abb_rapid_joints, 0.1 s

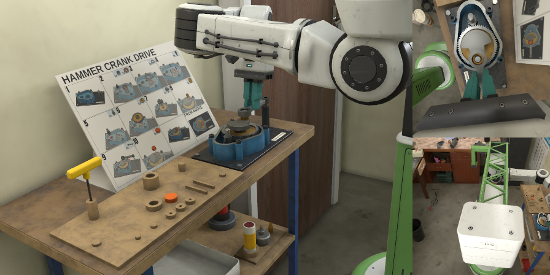R joints 86 94 98 73 -94 -93 16, 46 -466 965, 17 2 -99, 11 -99 0, 12. Torso joints 403. Base. Camera 983 283 1376, -65 -65 -38, -68 73 -7
MoveAbsJ [85.6,94.0,98.4,72.8,-93.8,-92.6,15.6], vmax, fine, tool0;
g_MoveTo 12.0;
Set_torso [402.7];
Set_base [0.0,0.0,0.0];

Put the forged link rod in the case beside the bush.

MoveAbsJ [85.7,94.3,99.6,72.9,-94.4,-91.6,15.6], vmax, fine, tool0;
g_MoveTo 0.0;
